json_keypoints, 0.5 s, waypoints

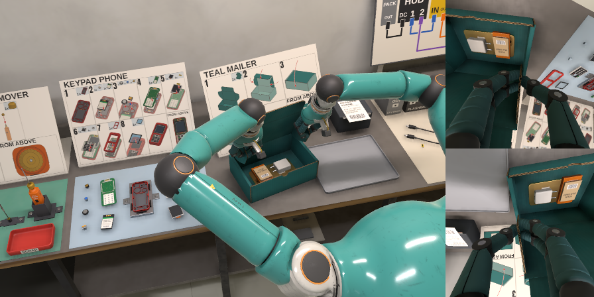R 556 -57 160, 36 1 -93, 6 100 3, 0, tips 0 -8 145, 12 5 145, -12 7 146. L 555 155 161, 35 -5 -94, -5 100 -7, 0, tips 0 8 144, 12 -6 145, -12 -6 146. Base. Camera -320 522 1096, 68 -23 -69, -38 -92 -6
{"right": {"points": [512.7, -58.1, 272.3, 555.0, -66.9, 159.9, 556.2, -46.9, 160.5], "thumb": [0.0, -8.0, 144.7], "index": [11.5, 4.8, 145.0], "middle": [-11.5, 7.4, 145.9]}, "left": {"points": [513.7, 160.9, 273.6, 554.9, 164.8, 160.5, 556.0, 144.9, 161.9], "thumb": [0.0, 8.0, 144.5], "index": [11.5, -5.6, 144.9], "middle": [-11.5, -6.0, 145.6]}, "base": [0.0, 0.0, 0.000]}

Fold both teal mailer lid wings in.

{"right": {"points": [474.9, -60.1, 237.8, 539.2, -68.3, 136.2, 539.8, -47.8, 137.0], "thumb": [0.0, 15.8, 130.6], "index": [11.5, -10.6, 137.0], "middle": [-11.5, -8.8, 137.8]}, "left": {"points": [474.9, 166.1, 234.7, 538.9, 163.3, 132.8, 538.6, 143.5, 135.1], "thumb": [0.0, -15.6, 130.3], "index": [11.5, 12.2, 135.9], "middle": [-11.5, 9.0, 137.6]}}
